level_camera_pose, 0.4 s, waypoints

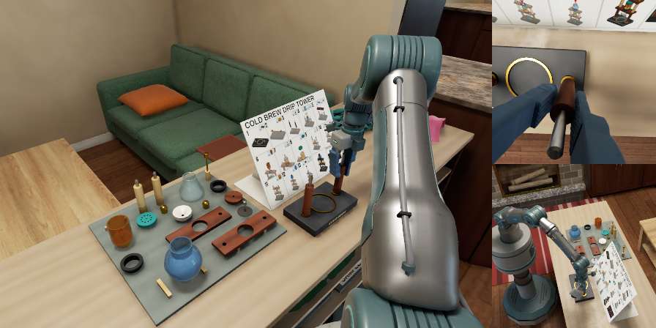R 313 595 838, 0 100 0, 89 0 46, 24. Base. Camera 713, 0 56 83, 100 0 0
R578649459500600500589500546024 B500500500

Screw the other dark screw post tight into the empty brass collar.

R578649459500600500600500505018
